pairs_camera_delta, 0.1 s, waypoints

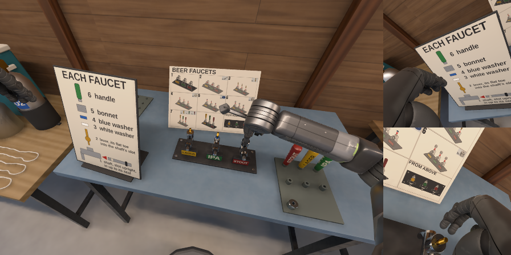R 210 38 623, 0 70 71, 46 -63 62, 37, tips 15 21 125, 24 73 125, 6 72 125, -10 40 66, -21 39 59. L -323 -21 294, 0 70 71, 16 70 -69, 96, tips 15 12 123, 21 -106 124, 4 -106 125, -13 -107 122, -28 -104 102. Base. Head -9 45. Camera 619, 0 -70 -71

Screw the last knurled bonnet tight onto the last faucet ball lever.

R: position x=+0 y=-21 z=-21 rotation rx=+0.0 ry=-0.4 rz=-0.5 grip=+1 thumb thumb_x=+0 thumb_y=-1 thumb_z=+0 index index_x=+0 index_y=+0 index_z=+0 middle middle_x=+0 middle_y=+1 middle_z=+0 ring ring_x=+0 ring_y=+0 ring_z=+0 little little_x=+0 little_y=+0 little_z=+0 | L: position x=+0 y=+0 z=+0 rotation rx=-0.1 ry=-0.1 rz=+0.1 | base forward=+0 left=+0 turn_left=+0.0 | head pan=-0.6 tilt=-0.1
